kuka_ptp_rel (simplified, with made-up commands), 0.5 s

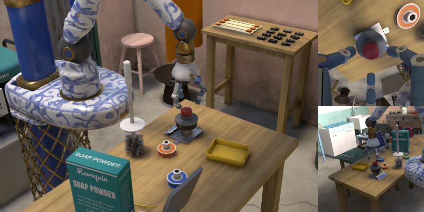R joints -17 20 1 118 0 42 172, 433 121 972, 0 0 -100, -90 -44 0, 63, tips 0 -39 147, 35 20 147, -35 20 147. Torso joints 574. Base. Camera 1116 -973 1715, -51 70 -51, 82 57 -5

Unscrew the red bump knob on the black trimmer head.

PTP_REL {A1 -7.06, A2 4.05, A3 -8.25, A4 1.25, A5 5.72, A6 -4.82, A7 -5.02}
GRIP(46.5)
SET_thumb({thumb_x 0.0, thumb_y 7.8, thumb_z 0.0})
SET_index({index_x -5.5, index_y -3.6, index_z 0.1})
SET_middle({middle_x 5.5, middle_y -2.3, middle_z 0.1})
